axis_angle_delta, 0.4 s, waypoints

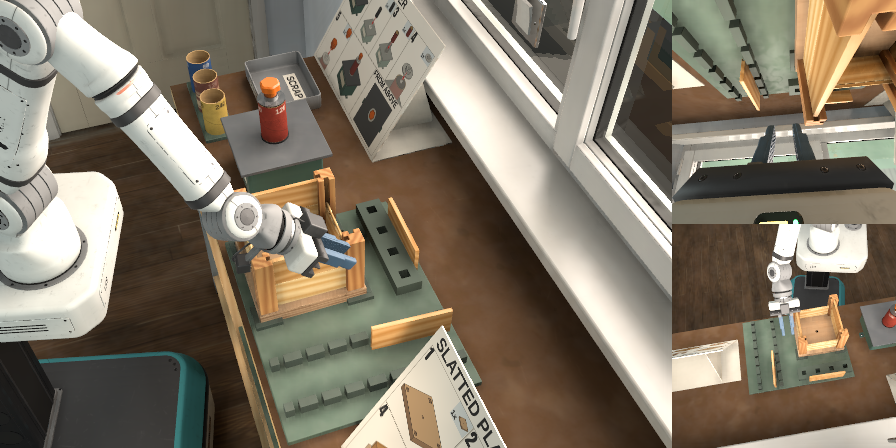R 601 -122 186, 73 18 -66, -23 97 0, 24. Camera 552 -933 1138, 3 68 -73, 100 -6 -2

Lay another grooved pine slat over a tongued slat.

position: 9.3 -4.9 -5.3; rotation: 0.16 -0.72 -0.68 3.0
